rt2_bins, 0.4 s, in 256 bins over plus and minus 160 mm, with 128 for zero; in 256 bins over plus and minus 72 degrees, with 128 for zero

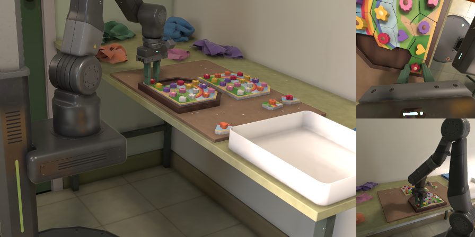R 378 94 52, 0 0 -100, -96 -29 0, 32. Base. Camera -519 -1417 632, 52 77 -38, 84 -54 4

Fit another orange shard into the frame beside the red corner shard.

0 132 124 145 128 128 128 181 128 128 128
